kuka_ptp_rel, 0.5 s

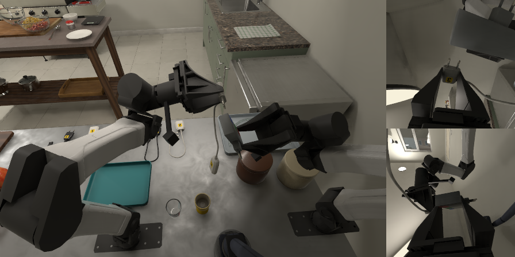R joints 35 -25 158 -82 29 20, 192 -20 282, -18 93 31, -96 -10 -25, 44. L joints 26 -16 133 -64 28 107, 238 26 381, -4 -96 28, 27 -28 -92, 34. Camera -93 99 640, 67 -3 -74, -7 -100 -3

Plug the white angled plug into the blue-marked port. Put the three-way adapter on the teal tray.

R: GRIP(33.5)
L: PTP_REL {A1 0.63, A2 -0.43, A3 2.51, A4 -1.84, A5 1.14, A6 0.03}
L: GRIP(24.5)
